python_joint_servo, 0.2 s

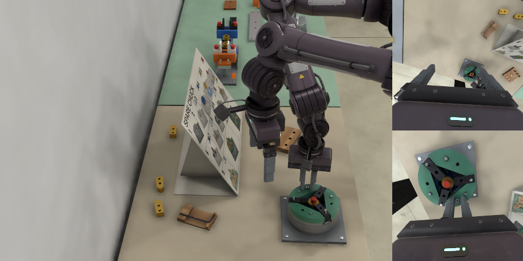R joints 93 22 -128 117 -55 -14 -69, 325 -90 94, 0 0 -100, 93 -36 0, 15. L joints 124 19 -116 92 -76 31 159, 506 81 367, 0 0 -100, 0 -100 0, 110. Torso joints 888. Base. Camera 757 979 1161, -10 -79 -61, -98 16 -5
right.servo_j([1.618, 0.389, -2.233, 2.039, -0.965, -0.236, -1.209])
right.gripper.move(0.015)
left.servo_j([2.156, 0.335, -2.016, 1.599, -1.324, 0.540, 2.777])
left.gripper.move(0.110)
torso.move(0.888)
base.move(0.000, 0.000, 0.000)

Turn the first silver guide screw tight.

right.servo_j([1.617, 0.387, -2.233, 2.036, -0.965, -0.236, -1.664])
left.servo_j([2.155, 0.335, -2.016, 1.599, -1.323, 0.539, 2.777])
torso.move(0.889)
